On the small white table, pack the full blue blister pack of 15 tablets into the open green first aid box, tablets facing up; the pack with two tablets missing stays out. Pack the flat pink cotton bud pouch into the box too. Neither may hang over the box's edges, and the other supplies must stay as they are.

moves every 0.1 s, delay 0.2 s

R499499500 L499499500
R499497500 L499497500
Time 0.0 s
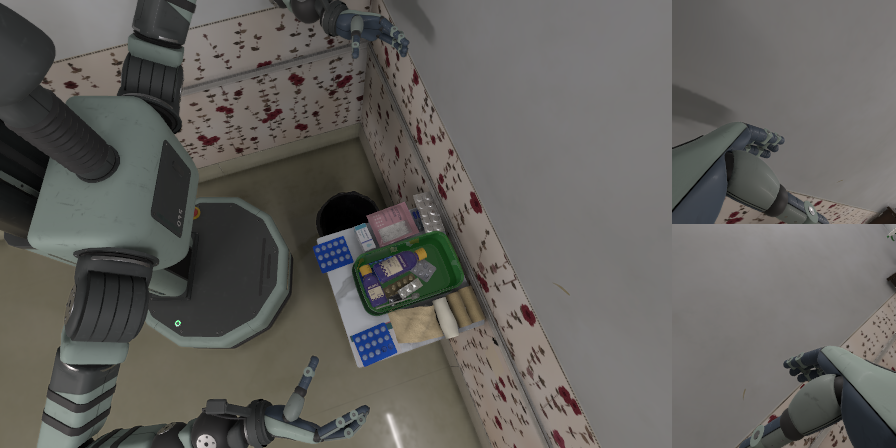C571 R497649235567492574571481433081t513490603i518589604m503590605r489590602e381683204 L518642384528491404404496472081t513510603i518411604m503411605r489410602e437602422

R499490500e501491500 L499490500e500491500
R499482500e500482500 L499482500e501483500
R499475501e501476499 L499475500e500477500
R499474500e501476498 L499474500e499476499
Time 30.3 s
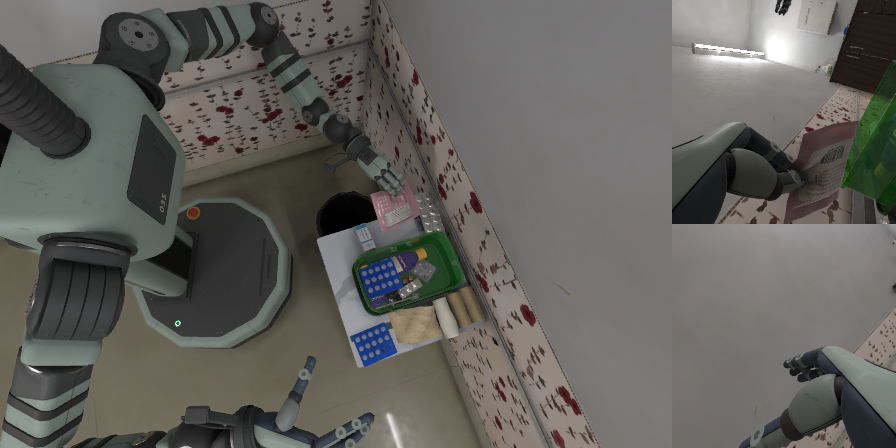C571 R497630235567492574571481433081t513490603i518589604m503590605r489590602e381664204 L530704338567557452478576561000t514470605i517457606m503462604r489461603e454662420

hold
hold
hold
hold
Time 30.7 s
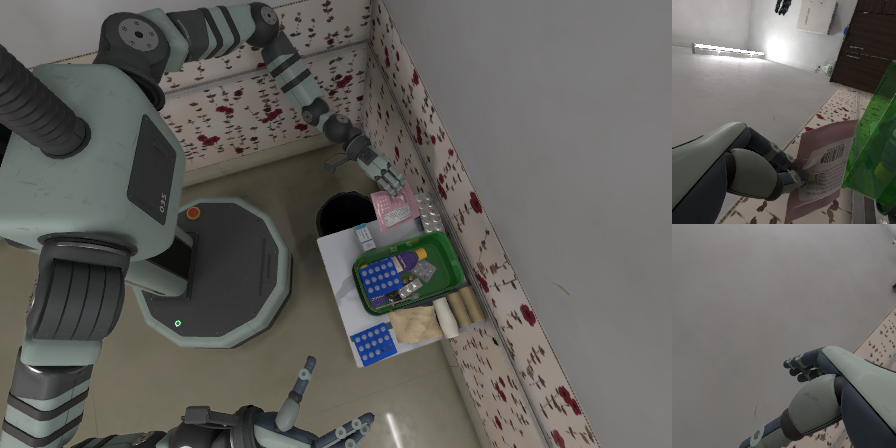C571 R497630235567492574571481433081t513490603i518589604m503590605r489590602e381664204 L530704338567557452478576561000t514470605i517457606m503462604r489461603e454662420

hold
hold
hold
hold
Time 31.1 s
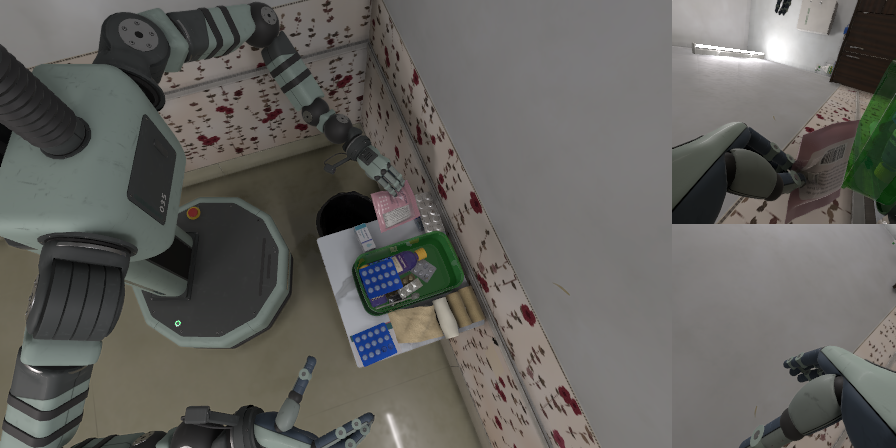C571 R497630235567492574571481433081t513490603i518589604m503590605r489590602e381664204 L530704338567557452478576561000t514470605i517457606m503461604r489461603e454662420

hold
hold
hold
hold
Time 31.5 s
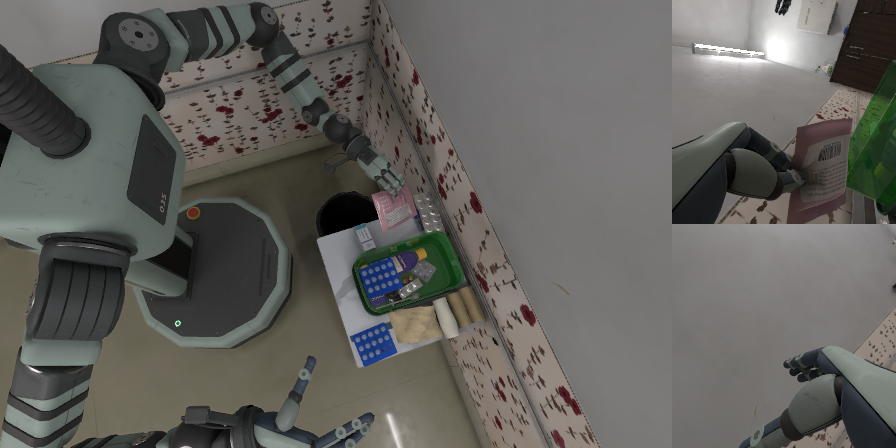C571 R497630235567492574571481433081t513490603i518589604m503590605r489590602e381664204 L530704338567557452478576561000t515470605i517457606m503463603r489461603e454662420

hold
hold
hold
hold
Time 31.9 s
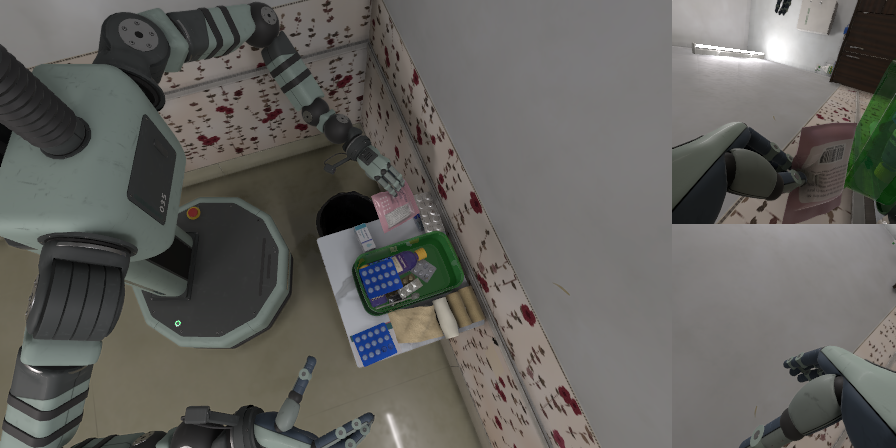C571 R497630235567492574571481433081t513490603i518589604m503590605r489590602e381664204 L530704338567557452478576561000t515470605i517457606m503463603r489461603e454662420

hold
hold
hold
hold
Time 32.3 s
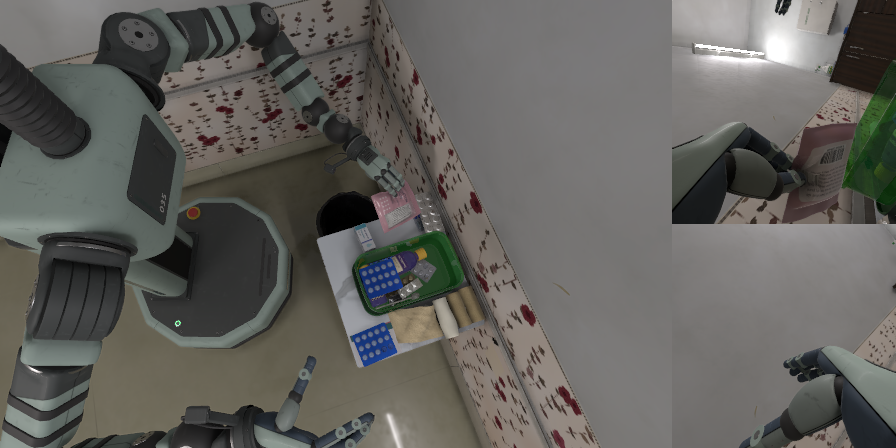C571 R497630235567492574571481433081t513490603i518589604m503590605r489590602e381664204 L530704338567557452478576561000t514470605i517457606m503462604r489461603e454662420

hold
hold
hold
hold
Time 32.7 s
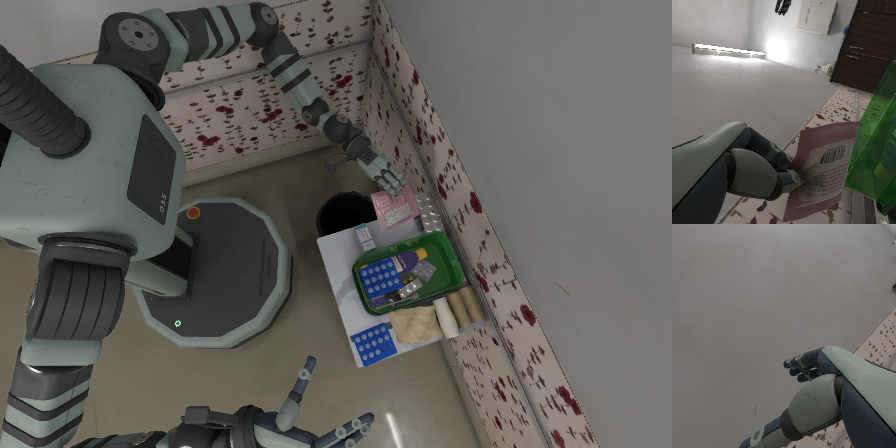C571 R497630235567492574571481433081t513490603i518589604m503590605r489590602e381664204 L530704338567557452478576561000t514470605i517457606m503462604r489461603e454662420

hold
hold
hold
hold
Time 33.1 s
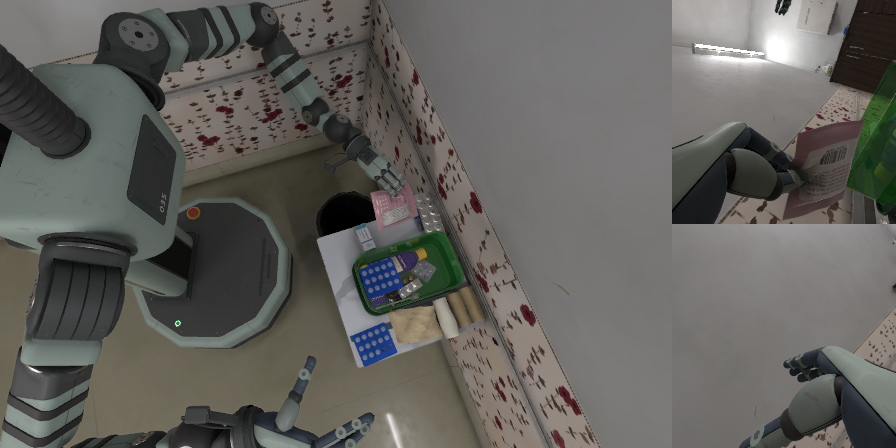C571 R497630235567492574571481433081t513490603i518589604m503590605r489590602e381664204 L530704338567557452478576561000t514470605i517457606m503462604r489461603e454662420

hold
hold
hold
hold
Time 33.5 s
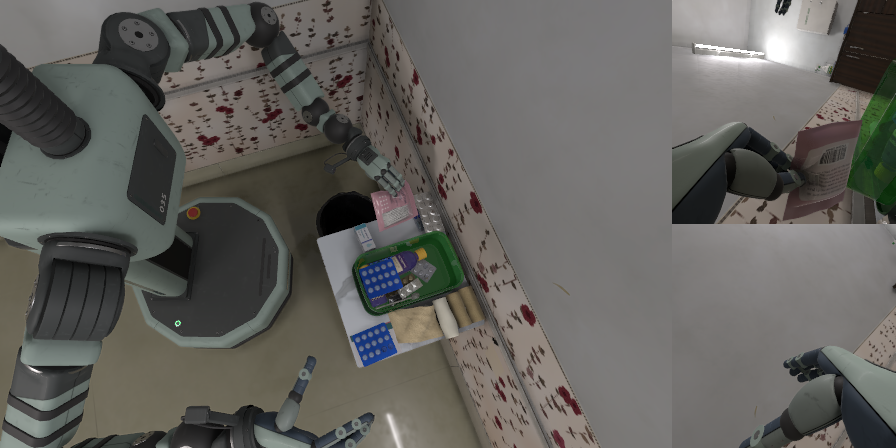C571 R497630235567492574571481433081t513490603i518589604m503590605r489590602e381664204 L530704338567557452478576561000t514469605i517457606m503462604r489461603e454662420

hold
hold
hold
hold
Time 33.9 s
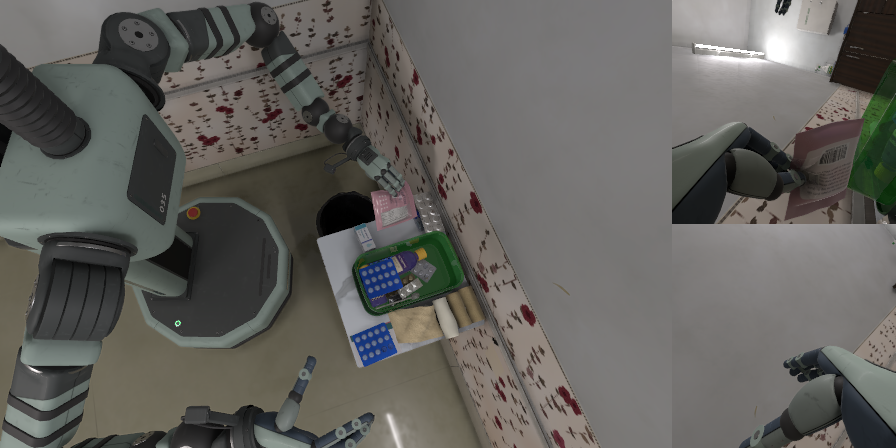C571 R497630235567492574571481433081t513490603i518589604m503590605r489590602e381664204 L530704338567557452478576561000t514469605i517456606m503462604r489461603e454662420

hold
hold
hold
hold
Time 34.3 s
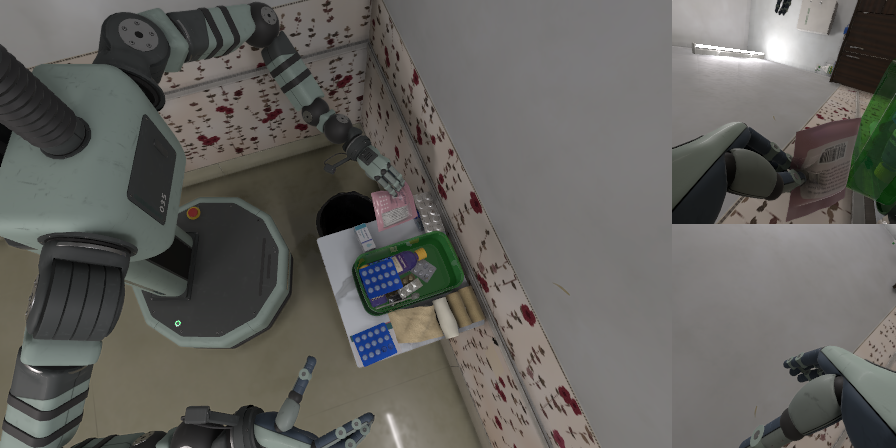C571 R497630235567492574571481433081t513490603i518589604m503590605r489590602e381664204 L530704338567557452478576561000t515469605i517456606m503462604r489461603e454662420

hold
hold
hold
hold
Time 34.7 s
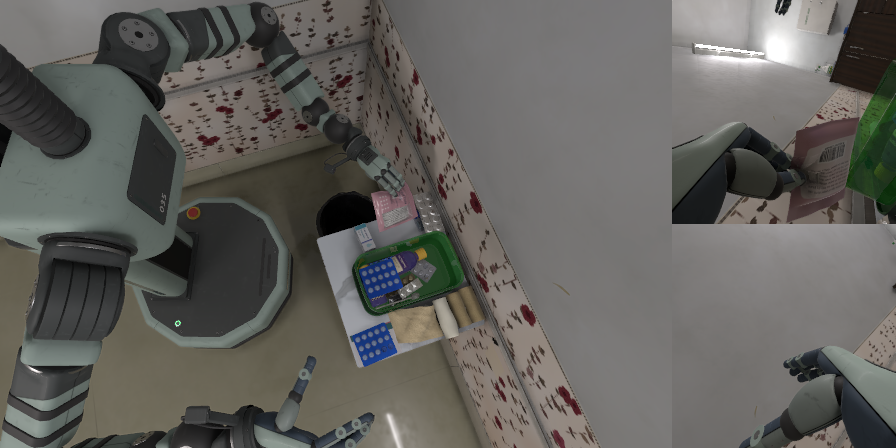C571 R497630235567492574571481433081t513490603i518589604m503590605r489590602e381664204 L530704338567557452478576561000t515469605i517456606m503462604r489461603e454662420

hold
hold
L502497495
L505495488501501500500
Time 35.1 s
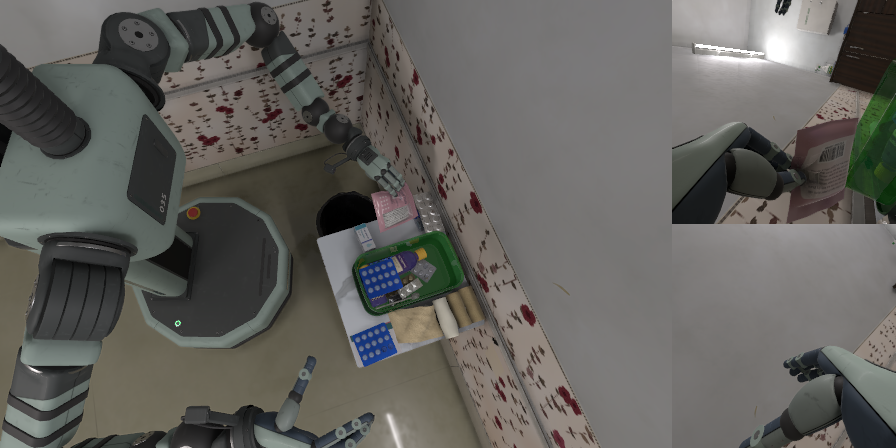C571 R497630235567492574571481433081t513490603i518589604m503590605r489590602e381664204 L530704338567557452478576561000t515469605i517456606m503462604r489461603e454662420

L509492479502502500500
L512491470504502500500
L516492462505502500500
L517495456506502500500e523501469
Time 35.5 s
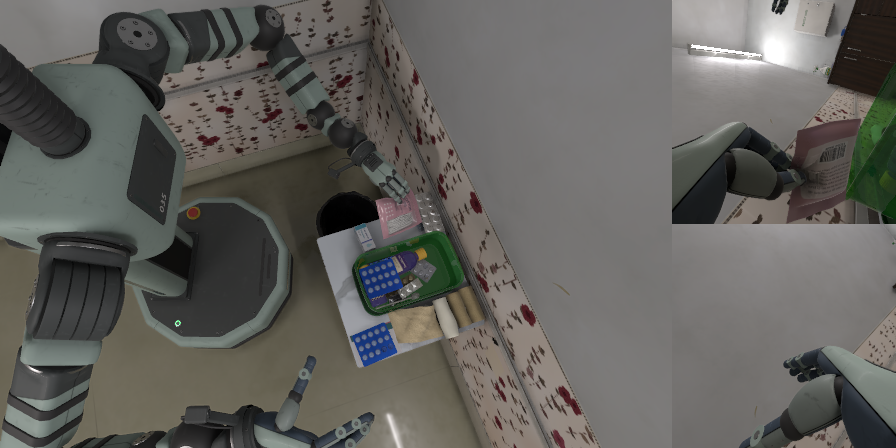C571 R497630235567492574571481433081t513490603i518589604m503590605r489590602e381664204 L533702331566558452479575563000t515469605i517456606m503462604r489461603e457661418

L517500455506501501500e522503465
L516506458506500502500e520503462
L513515463506500502500e516505462
L510521471506500501500e510508465
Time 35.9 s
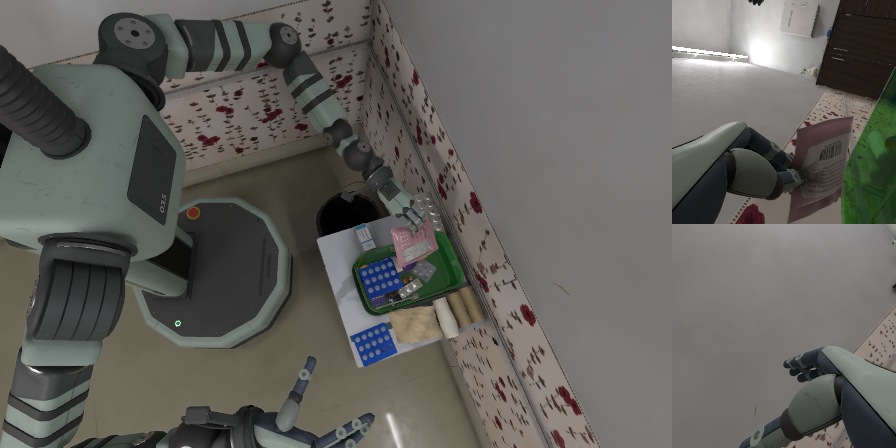C571 R497630235567492574571481433081t513490603i518589604m503590605r489590602e381664204 L542702310564564457479568570000t515469605i517456606m503463604r489461603e469661401

L506526481505500501500e504511471
L503527489503500501500
L501524495
L500519498501500500500
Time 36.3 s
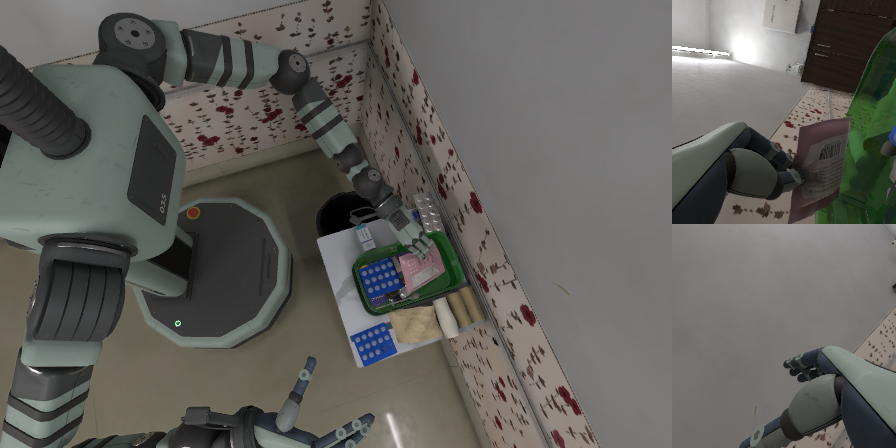C571 R497630235567492574571481433081t513490603i518589604m503590605r489590602e381664204 L545711302563567461478563575000t515469605i517456606m503463603r489461603e471664390

L499512500
L499506500
hold
hold
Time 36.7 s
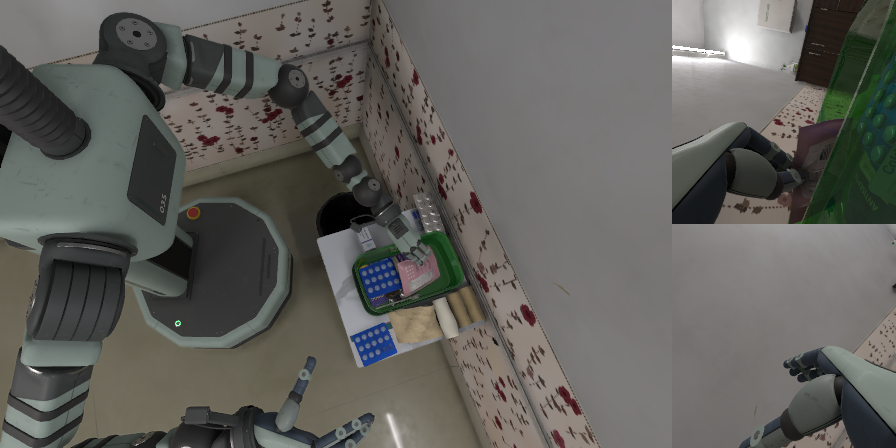C571 R497630235567492574571481433081t513490603i518589604m503590605r489590602e381664204 L546719300563568462478562575000t515469605i517456606m503463603r489461603e470668384

hold
hold
hold
L499499502
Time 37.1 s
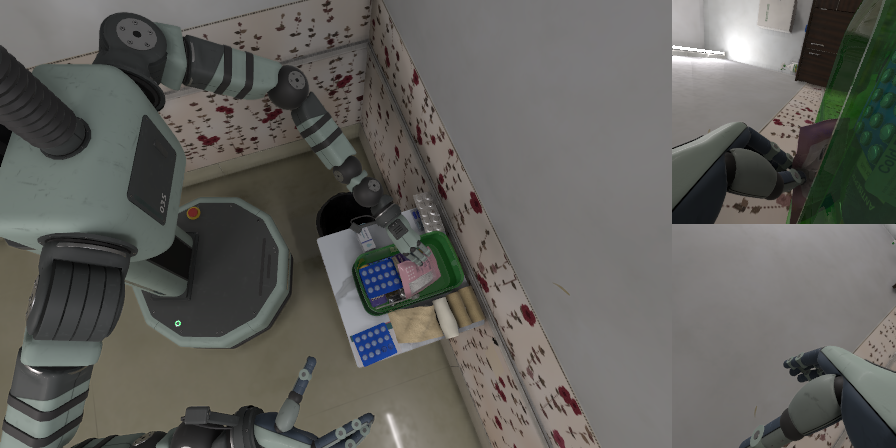C571 R497630235567492574571481433081t513490603i518589604m503590605r489590602e381664204 L546719300563568462478562575000t516469605i517455606m503463603r489461603e470669384

hold
hold
hold
hold
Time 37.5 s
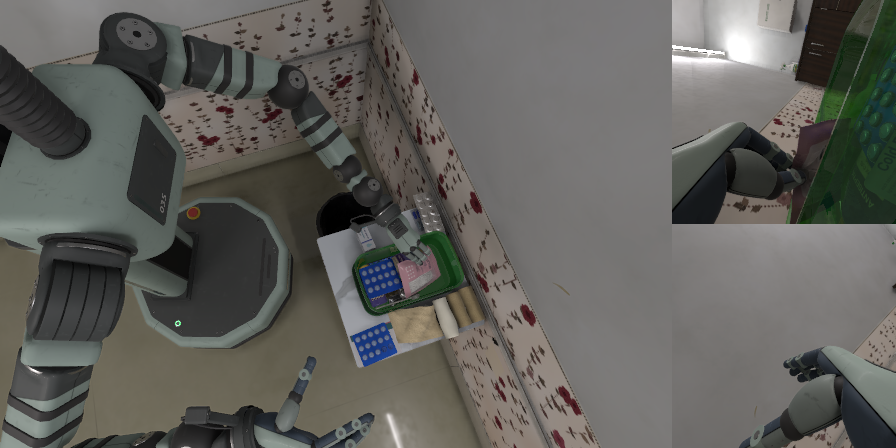C571 R497630235567492574571481433081t513490603i518589604m503590605r489590602e381664204 L546719301563568462478562575000t516469605i517455606m503463603r489461603e470668384

hold
hold
hold
Lt498486495i500511496m500499501r500499500
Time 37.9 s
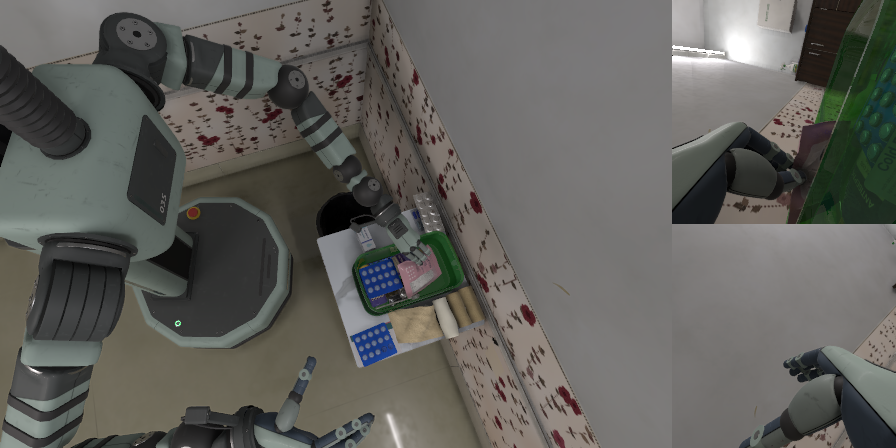C571 R497630235567492574571481433081t513490603i518589604m503590605r489590602e381664204 L546719301563568462478562575000t516469605i517455606m504463603r489461603e470668384

Lt498494498i500502499m500492502r500493500
Lt497505499i500492499m500483502r499487501
Lt497510499i499489500m500480502r500483500
Lt498512500i499487499m500484501r500487500
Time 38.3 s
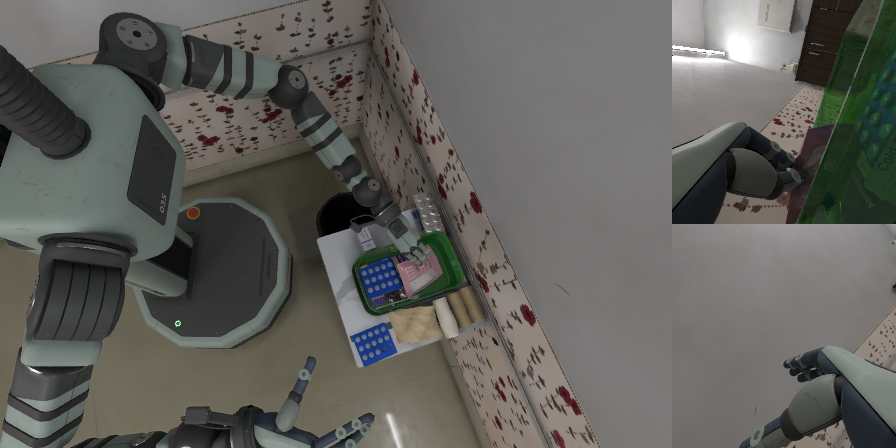C571 R497630235567492574571481433081t513490603i518589604m503590605r489590602e381664204 L546719301563568462478562575000t515469605i519455606m504461603r489458603e470668384

Lt499508500i500491499m500492500r501493499
Lt500503500m500498500r501497499
Li500499500
Lr500499500
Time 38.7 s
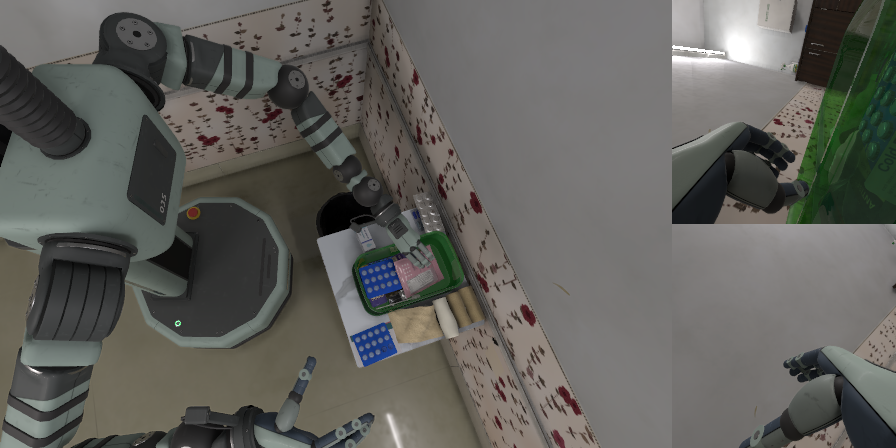C571 R497630235567492574571481433081t513490603i518589604m503590605r489590602e381664204 L546719301563568462478562575025t512479604i518442605m503442605r490443602e470668384

L500498501
hold
L499497501
L496496503
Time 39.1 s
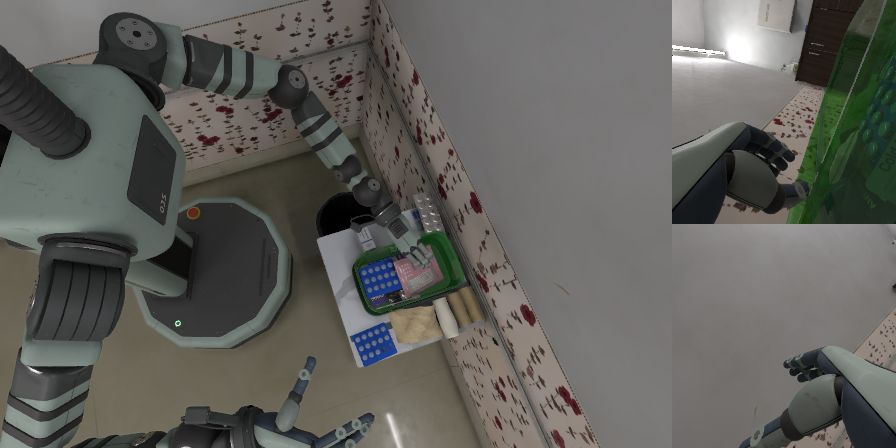C571 R497630235567492574571481433081t513490603i518589604m503590605r489590602e381664204 L546718301563568462478562575025t513479604i518442605m503442605r490442602e470668384

L493494505
L489491508
L484487510
L479483514t500503500i500497500m500497500r500497500
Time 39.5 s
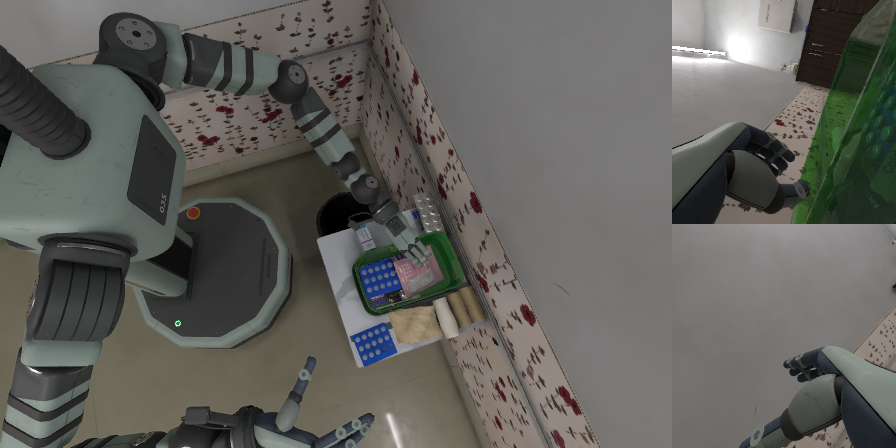C571 R497630235567492574571481433081t513490603i518589604m503590605r489590602e381664204 L544717302563568462478562575025t513479604i518442605m503442605r490442602e470667387

L474477517499500500500t500506500i500494500m500493500r500493500e491491535
L470472520t500509500i500491500m500490500r500490500
L466470521498500499500t500511500i500489500m500489500r500489500
L466469521t500512500i500489500m500489500r500489500
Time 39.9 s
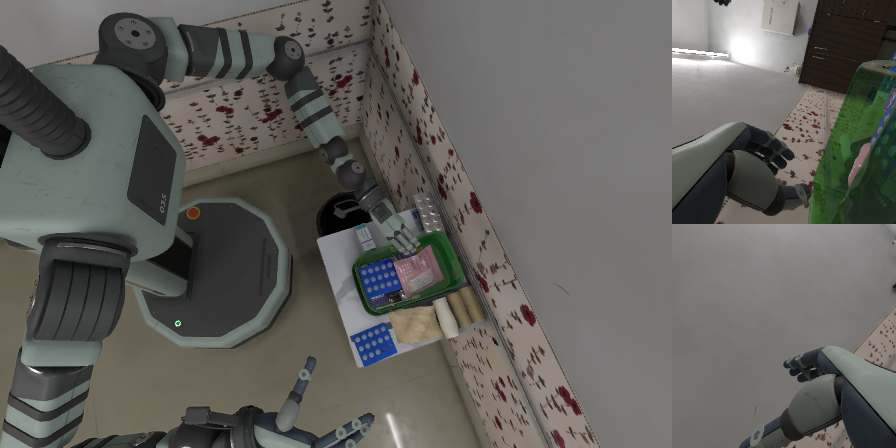C571 R497630235567492574571481433081t513490603i518589604m503590605r489590602e381664204 L534709308563568462478562575033t513483604i518438606m503438605r490437602e468664399

L470471519t500509500i500491500m500492500r500492500
L475476515r500495500
L482484511499501500500
L489490507
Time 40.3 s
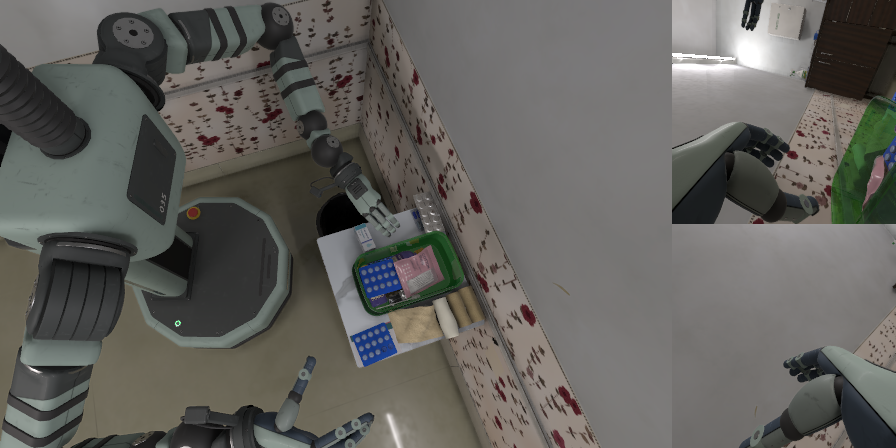C571 R497630235567492574571481433081t513490603i518589604m503590605r489590602e381664204 L521696316563567461478564574057t512495604i518425606m503426605r490425602e462657414

hold
hold
hold
L499499500
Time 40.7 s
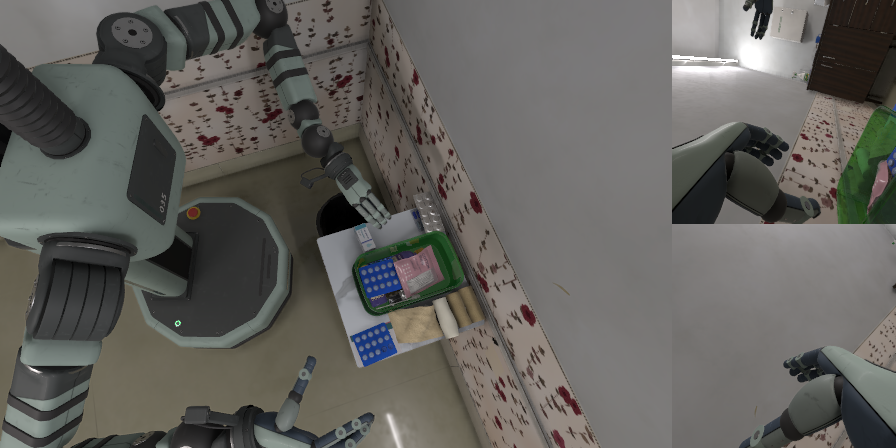C571 R497630235567492574571481433081t513490603i518589604m503590605r489590602e381664204 L517693319563567460479564574059t512496604i518424606m503425605r489424602e459654419

hold
hold
hold
hold
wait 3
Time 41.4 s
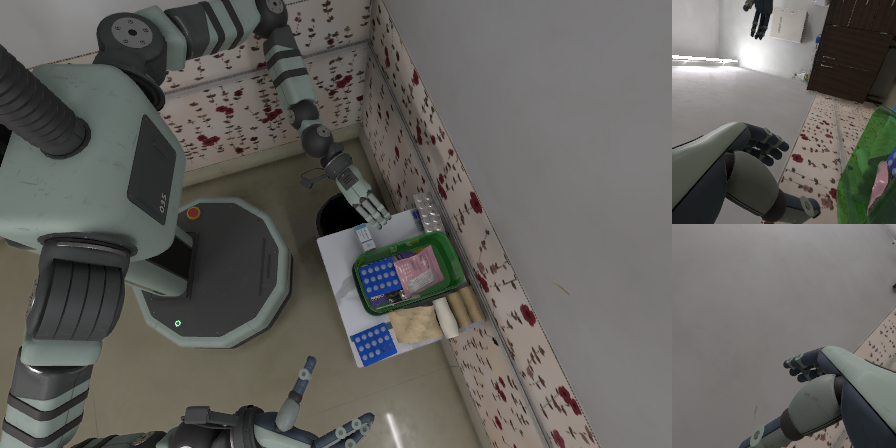C571 R497630235567492574571481433081t513490603i518589604m503590605r489590602e381664204 L517693319563567460479564574059t512496604i518424606m503425605r489424602e459654419

hold
hold
hold
hold
hold
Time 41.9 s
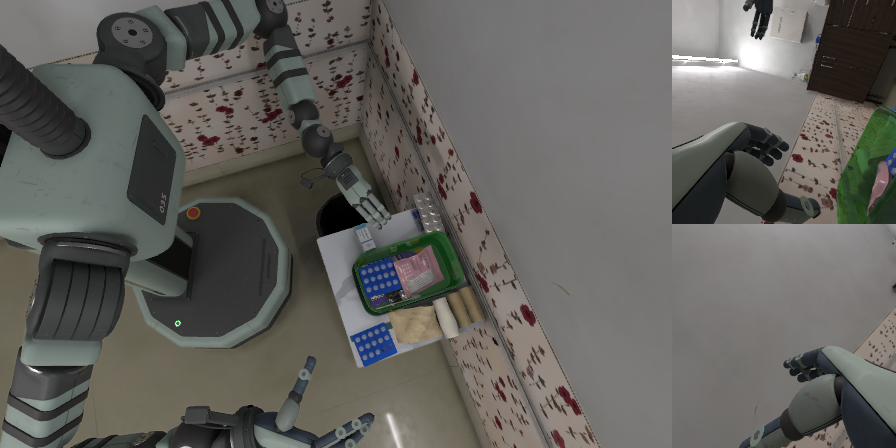C571 R497630235567492574571481433081t513490603i518589604m503590605r489590602e381664204 L517693319563567460479564574059t512496604i518424606m503425605r489424602e459654419

hold
hold
hold
hold
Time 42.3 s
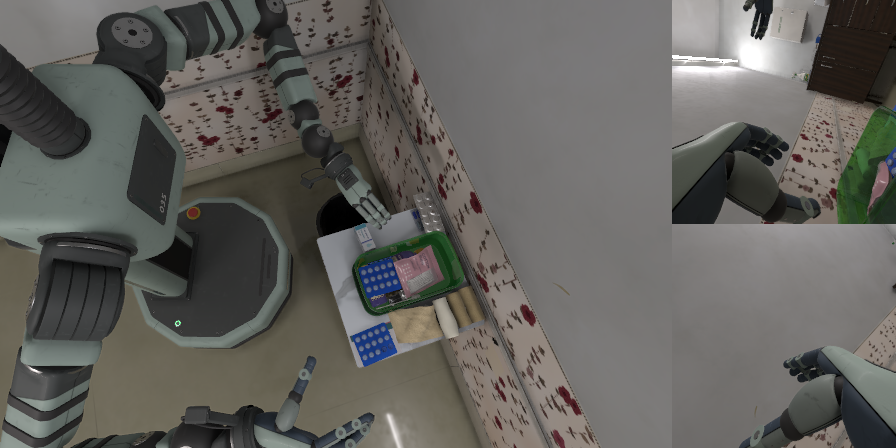C571 R497630235567492574571481433081t513490603i518589604m503590605r489590602e381664204 L517693319563567460479564574059t512496604i518424606m503425605r489424602e459654419

hold
hold
hold
hold
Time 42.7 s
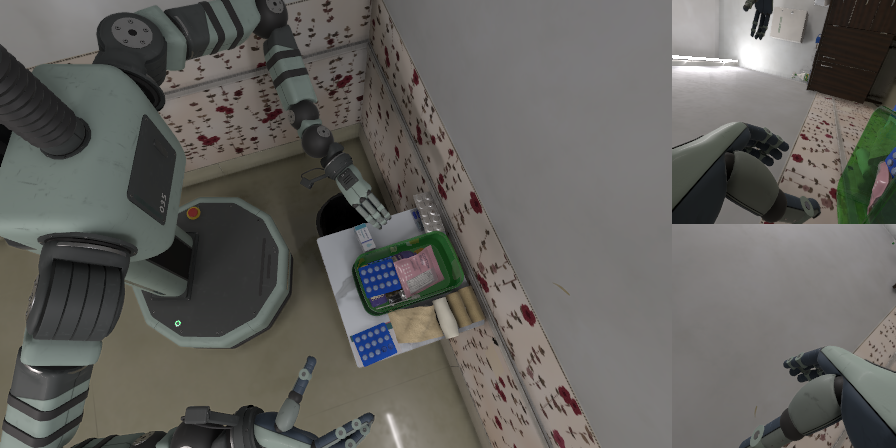C571 R497630235567492574571481433081t513490603i518589604m503590605r489590602e381664204 L517693319563567460479564574059t512496604i518424606m503425605r489424602e459654419

hold
hold
hold
hold
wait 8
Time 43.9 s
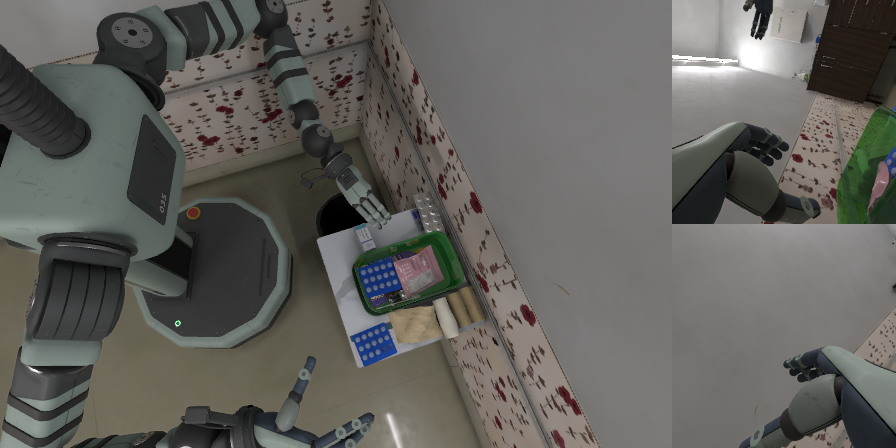C571 R497630235567492574571481433081t513490603i518589604m503590605r489590602e381664204 L517693319563567460479564574059t512496604i518424606m503425605r489424602e459654419

hold
hold
hold
hold
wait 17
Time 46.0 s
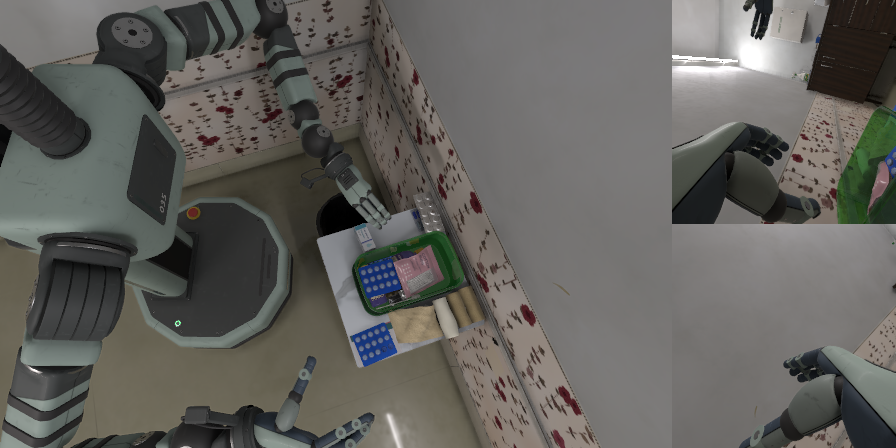C571 R497630235567492574571481433081t513490603i518589604m503590605r489590602e381664204 L517693319563567460479564574059t512496604i518424606m503425605r489424602e459654419

hold
hold
hold
hold
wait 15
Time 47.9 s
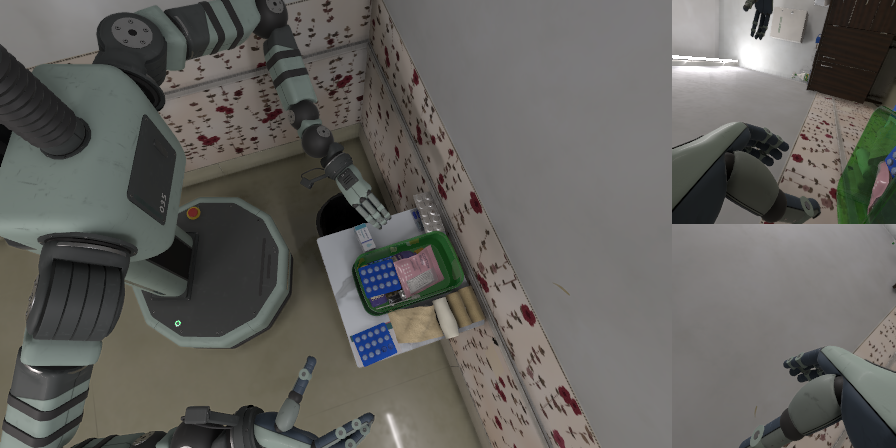C571 R497630235567492574571481433081t513490603i518589604m503590605r489590602e381664204 L517693319563567460479564574059t512496604i518424606m503425605r489424602e459654419

hold
hold
hold
hold
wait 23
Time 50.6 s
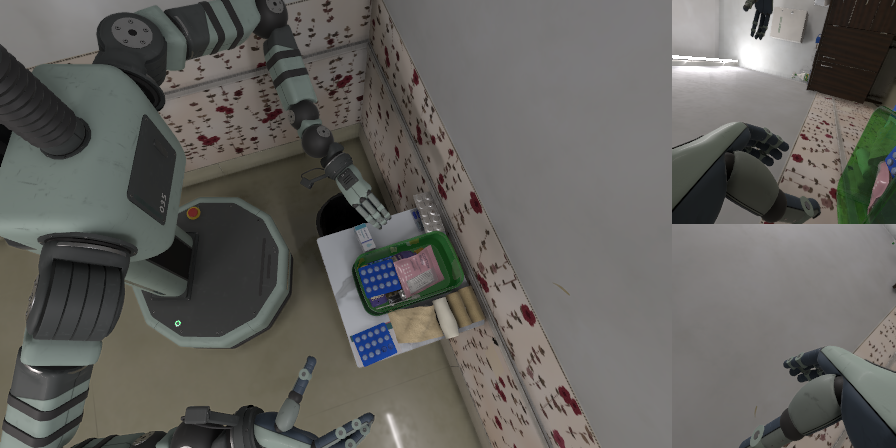C571 R497630235567492574571481433081t513490603i518589604m503590605r489590602e381664204 L517693319563567460479564574059t512496604i518424606m503425605r489424602e459654419

hold
hold
hold
hold
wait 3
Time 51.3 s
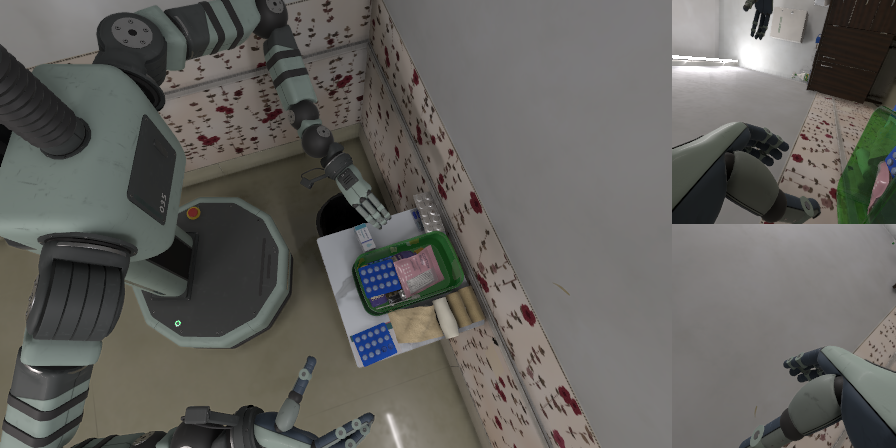C571 R497630235567492574571481433081t513490603i518589604m503590605r489590602e381664204 L517693319563567460479564574059t512496604i518424606m503425605r489424602e459654419

hold
hold
hold
hold
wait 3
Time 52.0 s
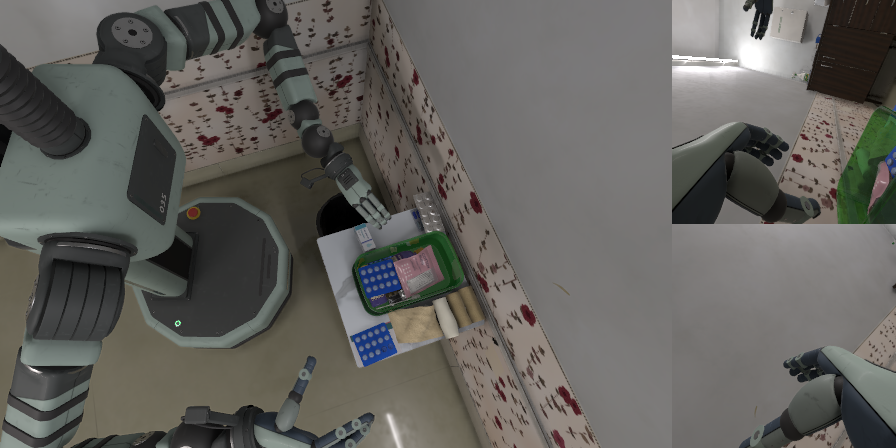C571 R497630235567492574571481433081t513490603i518589604m503590605r489590602e381664204 L517693319563567460479564574059t512496604i518424606m503425605r489424602e459654419

hold
hold
hold
hold
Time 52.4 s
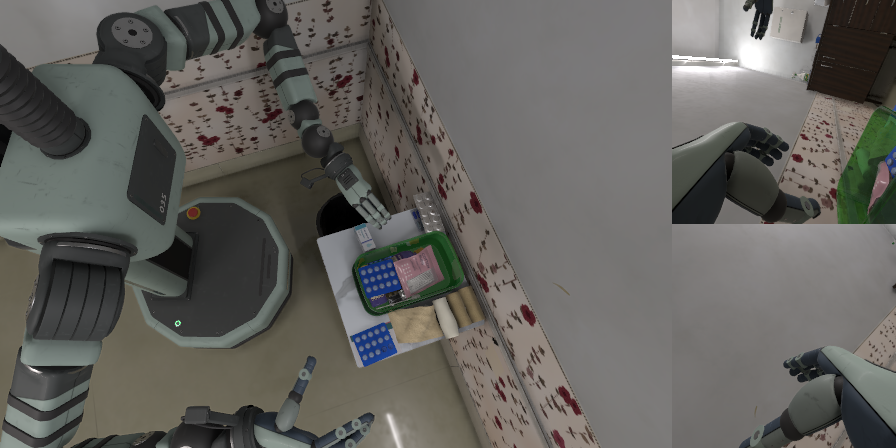C571 R497630235567492574571481433081t513490603i518589604m503590605r489590602e381664204 L517693319563567460479564574059t512496604i518424606m503425605r489424602e459654419

hold
hold
hold
hold
hold
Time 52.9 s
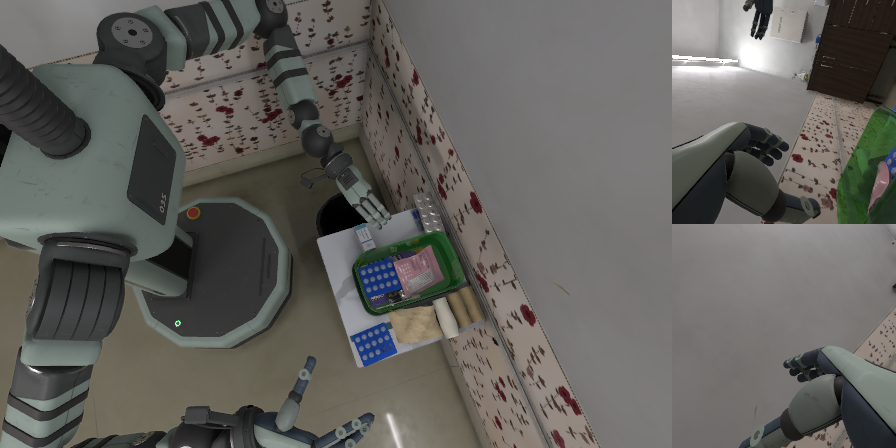C571 R497630235567492574571481433081t513490603i518589604m503590605r489590602e381664204 L517693319563567460479564574059t512496604i518424606m503425605r489424602e459654419

hold
hold
hold
hold
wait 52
done
